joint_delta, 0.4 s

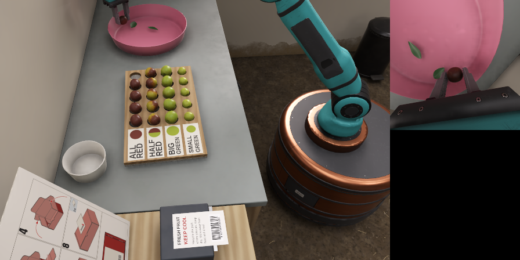R joints 14 37 56 0 86 30, 984 -230 61, 0 1 -100, 70 72 0, 36. Camera 703 901 721, -1 -64 -77, -100 1 0

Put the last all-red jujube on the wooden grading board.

R444445557500498556497
